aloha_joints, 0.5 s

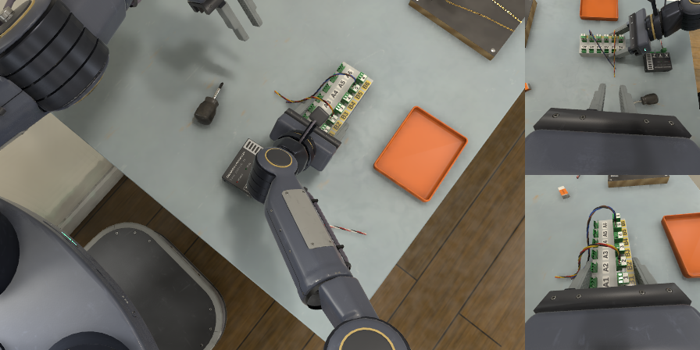R joints 27 78 44 95 25 -48 97, 650 -94 21, 79 11 -60, 14 -99 0, 70. L joints -26 76 -72 59 -95 -89 -118, 634 89 148, 3 -62 -79, -100 -6 0, 25. Torso joints 540. Camera 339 -221 863, 17 16 -97, 69 -72 0
[-0.447, 1.321, -1.251, 1.037, -1.661, -1.562, -2.065, 0.22, 0.477, 1.366, 0.772, 1.658, 0.439, -0.842, 1.688, 0.63, 0.540]

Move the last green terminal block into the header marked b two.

[-0.446, 1.321, -1.250, 1.036, -1.661, -1.562, -2.065, 0.22, 0.478, 1.381, 0.773, 1.651, 0.425, -0.850, 1.702, 0.80, 0.540]
